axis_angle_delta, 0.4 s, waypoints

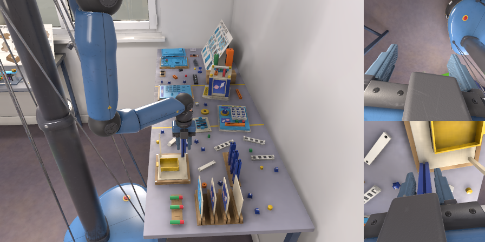R 334 -154 77, 0 0 -100, -93 37 0, 36. L 80 510 219, 0 0 -100, 0 -100 0, 94. Base. Camera -22 -918 846, 33 73 -60, 91 -41 0

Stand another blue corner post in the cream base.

right position: 0.3 -0.3 8.9; rotation: 0.06 -0.21 -0.98 1.0
left position: 0.0 0.0 0.0
base: 0.0 0.0 0.0
